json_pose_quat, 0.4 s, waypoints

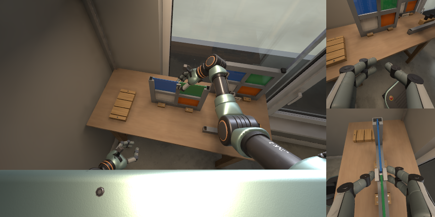R 633 -90 1028, 16 59 -79, 97 -24 2, 23, tips 0 -20 145, 12 20 146, -12 20 146. L 297 142 975, 64 -45 -62, -62 -78 -7, 18, tips 0 18 145, 12 -17 146, -12 -17 146. Base. Head 0 61. Camera 118 0 1684, 49 0 -87, 0 -100 0
{"right": {"position": [0.633, -0.090, 1.028], "rotation": [0.192, -0.743, -0.587, -0.258], "gripper": 0.023, "thumb": [0.000, -0.020, 0.145], "index": [0.012, 0.020, 0.146], "middle": [-0.012, 0.020, 0.146]}, "left": {"position": [0.297, 0.142, 0.975], "rotation": [0.114, 0.846, -0.308, 0.421], "gripper": 0.018, "thumb": [0.000, 0.018, 0.145], "index": [0.012, -0.017, 0.146], "middle": [-0.012, -0.017, 0.146]}, "base": [0.000, 0.000, 0.000], "head": [-0.001, 1.063]}

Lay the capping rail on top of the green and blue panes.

{"right": {"position": [0.634, -0.090, 1.027], "gripper": 0.039, "thumb": [0.000, -0.028, 0.145], "index": [0.012, 0.027, 0.146], "middle": [-0.012, 0.028, 0.146]}}
